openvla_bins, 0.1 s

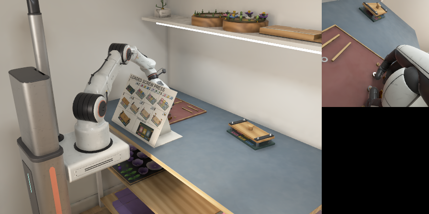R 27 12 1967, 5 93 36, 59 27 -76, 10, tips 24 44 154, 25 89 157, 9 61 105, -14 57 94, -30 55 85. Base. Camera 799, -1 -92 -38

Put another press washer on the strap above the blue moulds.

128 128 127 128 128 128 18 128 128 128 128 128 128 128 128 128 128 128 128 128 128 128 128 128 128
